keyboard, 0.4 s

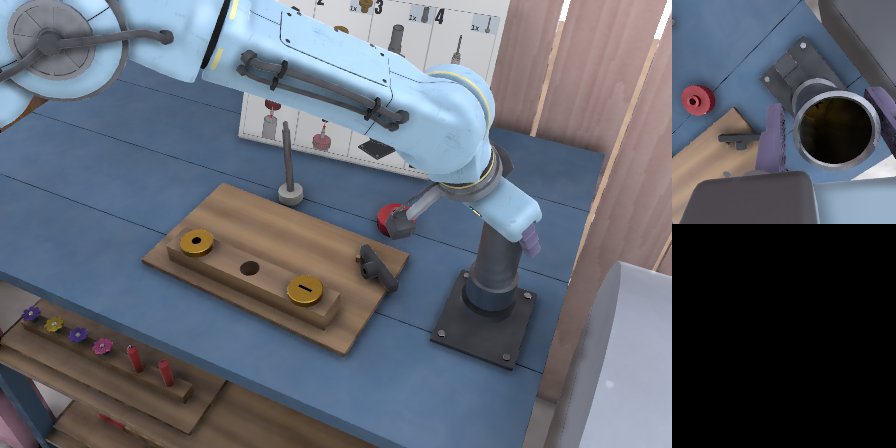R 174 502 541, 41 87 27, 55 -1 -83, 60. Camera 1483, -1 69 72, 100 1 0

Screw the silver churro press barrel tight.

> a11 f1 s12 q32
